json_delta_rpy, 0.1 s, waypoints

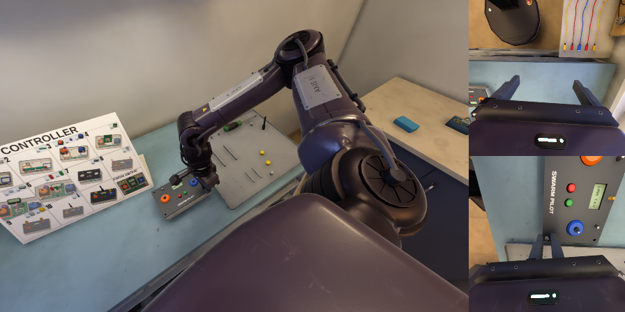R 407 -217 49, 0 0 -100, 100 -3 0, 15. L 338 279 232, 0 0 -100, 24 97 0, 110. Base. Head -46 52. Camera 108 -53 650, 43 -45 -78, -72 -70 0

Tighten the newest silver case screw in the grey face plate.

{"right": {"position": {"x": -0.6, "y": -0.2, "z": 0.1}, "rotation": {"roll": 0.1, "pitch": 0.0, "yaw": 25.2}}, "left": {"position": {"x": -0.1, "y": -0.4, "z": 0.5}}, "base": {"forward": -0.2, "left": -0.8, "turn_left": 0.0}}
